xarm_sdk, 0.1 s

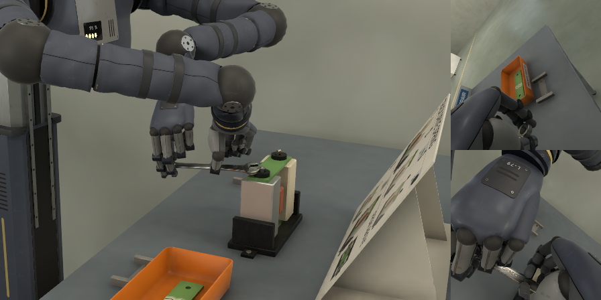R 496 -137 138, -14 4 -99, -37 93 9, 2, tips 18 34 106, 19 57 107, 7 45 64, -10 42 58, -22 41 53. L 416 -169 137, 13 6 -99, -37 93 0, 8, tips 15 -35 125, 24 -58 125, 6 -58 125, -10 -40 66, -22 -39 59. Base. Camera 1103 -1195 585, -46 83 -32, 87 50 3
right.set_servo_cartesian([495.5, -136.6, 138.3, 174.6, -6.5, -157.7])
right.set_gripper_position(19)
right.move_thumb(18.1, 33.5, 106.5)
right.move_index(18.7, 56.5, 106.7)
right.move_middle(6.7, 44.7, 64.3)
right.move_ring(-10.4, 41.9, 57.6)
right.move_little(-21.9, 41.4, 52.6)
left.set_servo_cartesian([415.8, -169.4, 136.7, 179.8, 8.2, -158.3])
left.set_gripper_position(73)
left.move_thumb(15.1, -34.6, 124.6)
left.move_index(23.8, -57.8, 125.5)
left.move_middle(6.0, -57.8, 125.1)
left.move_ring(-9.8, -40.3, 65.8)
left.move_little(-21.6, -39.0, 59.2)
base.move(0.0, 0.0, 0.0)

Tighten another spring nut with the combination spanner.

right.set_servo_cartesian([497.3, -135.8, 136.8, 174.6, -6.5, -157.7])
right.set_gripper_position(3)
right.move_thumb(17.7, 37.1, 104.7)
right.move_index(19.3, 54.5, 106.5)
right.move_ring(-10.6, 42.1, 57.5)
right.move_little(-21.5, 41.4, 52.5)
left.set_servo_cartesian([418.2, -169.2, 137.6, 179.9, 8.1, -158.3])
left.set_gripper_position(58)
left.move_thumb(14.3, -35.7, 124.7)
left.move_index(24.1, -58.2, 126.0)
left.move_middle(6.0, -57.5, 124.9)
left.move_ring(-9.8, -40.4, 65.7)
left.move_little(-21.4, -39.1, 59.6)
